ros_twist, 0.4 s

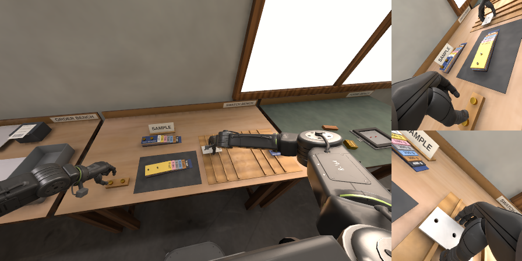R 574 -188 19, 0 4 -100, 100 -1 0, 61, tips 13 2 104, 18 76 105, 3 76 105, -10 77 102, -23 79 90. L 442 299 95, 0 -1 -100, -86 50 0, 17, tips 13 -19 104, 13 -60 105, 5 -37 63, -8 -34 56, -18 -33 51. Base. Camera 134 -13 625, 70 -12 -71, -17 -98 0

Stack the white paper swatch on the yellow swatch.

right_twist: {linear: {x: -0.001, y: 0.000, z: -0.001}, angular: {x: 0.00, y: 0.00, z: 0.00}}
right_gripper: {position: 0.054}
right_thumb: {thumb_x: 0.000, thumb_y: 0.013, thumb_z: 0.000}
right_index: {index_x: 0.000, index_y: -0.013, index_z: 0.000}
right_middle: {middle_x: 0.000, middle_y: -0.013, middle_z: 0.000}
right_ring: {ring_x: 0.000, ring_y: -0.013, ring_z: 0.000}
right_little: {little_x: 0.000, little_y: -0.025, little_z: 0.005}
left_twist: {linear: {x: 0.000, y: 0.000, z: 0.000}, angular: {x: 0.00, y: 0.00, z: 0.00}}
left_gripper: {position: 0.017}
left_thumb: {thumb_x: 0.000, thumb_y: 0.000, thumb_z: 0.000}
left_index: {index_x: 0.000, index_y: 0.000, index_z: 0.000}
left_middle: {middle_x: 0.000, middle_y: 0.000, middle_z: 0.000}
left_ring: {ring_x: 0.000, ring_y: 0.000, ring_z: 0.000}
left_little: {little_x: 0.000, little_y: 0.000, little_z: 0.000}
cmd_vel: {linear: {x: 0.000, y: 0.000}, angular: {z: 0.000}}
